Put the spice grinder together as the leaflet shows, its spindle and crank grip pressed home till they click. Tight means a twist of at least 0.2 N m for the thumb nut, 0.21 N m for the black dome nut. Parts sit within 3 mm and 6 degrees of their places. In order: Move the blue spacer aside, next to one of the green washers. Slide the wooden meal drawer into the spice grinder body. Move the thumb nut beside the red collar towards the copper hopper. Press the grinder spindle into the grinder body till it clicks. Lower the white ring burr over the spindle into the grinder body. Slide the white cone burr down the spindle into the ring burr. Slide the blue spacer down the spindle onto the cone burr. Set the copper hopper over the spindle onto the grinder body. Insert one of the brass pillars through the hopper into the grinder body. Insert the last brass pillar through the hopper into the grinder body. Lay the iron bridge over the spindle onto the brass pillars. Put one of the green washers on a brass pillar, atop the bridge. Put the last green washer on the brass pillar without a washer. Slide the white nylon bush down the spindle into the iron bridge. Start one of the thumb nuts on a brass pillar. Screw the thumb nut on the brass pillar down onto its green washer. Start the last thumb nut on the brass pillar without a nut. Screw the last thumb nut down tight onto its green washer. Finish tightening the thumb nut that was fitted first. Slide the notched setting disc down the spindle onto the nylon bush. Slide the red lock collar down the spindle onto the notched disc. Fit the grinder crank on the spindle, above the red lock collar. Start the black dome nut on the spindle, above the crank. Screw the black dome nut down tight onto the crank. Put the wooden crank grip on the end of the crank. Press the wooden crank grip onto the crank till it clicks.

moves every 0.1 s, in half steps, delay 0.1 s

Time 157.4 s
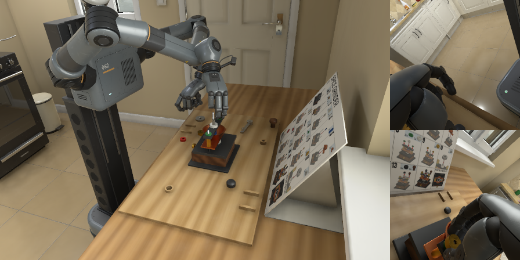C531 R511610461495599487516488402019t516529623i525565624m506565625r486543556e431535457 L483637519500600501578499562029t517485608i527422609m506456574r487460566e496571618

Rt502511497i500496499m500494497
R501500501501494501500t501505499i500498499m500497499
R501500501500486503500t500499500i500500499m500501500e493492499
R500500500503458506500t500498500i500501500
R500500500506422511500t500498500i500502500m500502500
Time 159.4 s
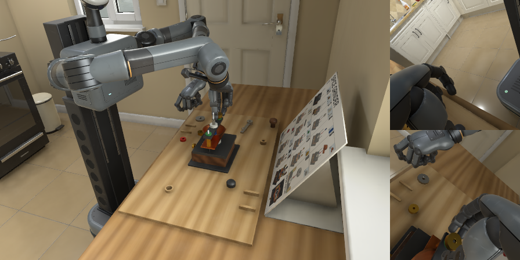C531 R511610460496599487515513598029t517524623i526570624m506570624r487540567e428561435 L483637519500600501578499562029t517485608i527422609m506456574r487460566e496571618

R500498503504402516500
R499500504503444511500
R497500503500480506500
hold
hold
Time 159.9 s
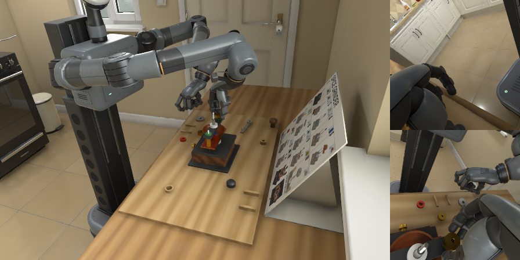C531 R511610460495599488459509591029t517524623i526570624m506569624r487540567e440565449 L483637520500600501578499562029t517485608i527422609m506456574r487460566e496571618

hold
R501500501499508499500
R500498500497522497500t500503500i500496500m500496500
R497500497496558493500e449482435
R496500499496592487500i500496500m500496500
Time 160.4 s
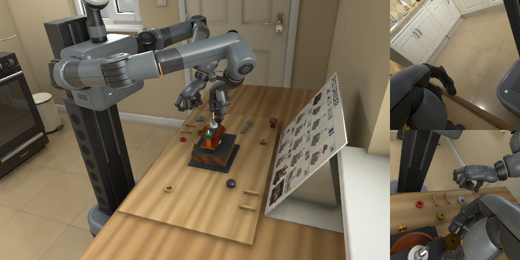C531 R511610460495599486471512595025t517526623i525568624m506567624r487540567e435563442 L483637520500600501578499562029t517485608i527422609m506456574r487460566e496571618

R494500500496608484500t500503500i500501500e400462410
R496500501496610484500t500499500i500499500m500499500
R499500501496610484500t501509498i500495499m500495498r500500499
R500498503496606484500t502519494i499489497m500489496r500500497e425434479
R499498501497598486500t502525491i499487496m500487494
